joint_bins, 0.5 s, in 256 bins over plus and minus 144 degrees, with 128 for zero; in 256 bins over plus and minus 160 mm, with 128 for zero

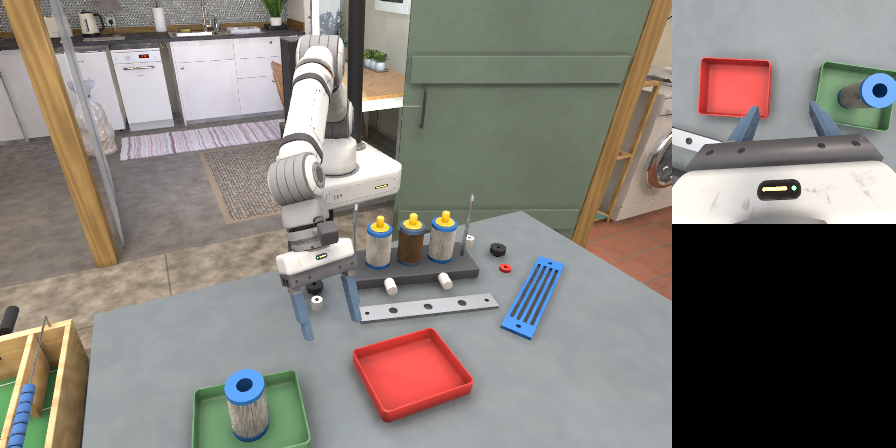R joints 32 51 62 22 45 -46, 757 -360 121, 49 1 -87, 2 -100 0, 72. Torso joints 494. Camera 1187 -577 583, -76 40 -51, 46 89 0

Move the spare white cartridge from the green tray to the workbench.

131 133 118 114 118 159 166 128
